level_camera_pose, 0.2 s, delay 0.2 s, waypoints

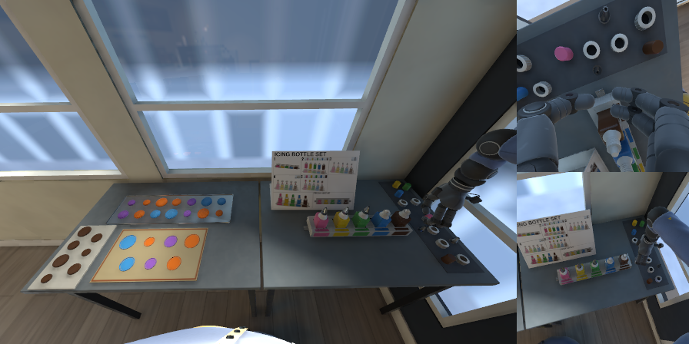R 712 635 422, -4 100 -4, -41 -6 -91, 25, tips 0 -24 159, 15 23 160, -15 23 160. Base. Camera 1527, 0 66 75, 100 1 0
R678659356496600496459494409025t500500500i500500500m500500500 B500500500

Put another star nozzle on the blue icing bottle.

R684666355499600498465498406024i500499499 B501500500
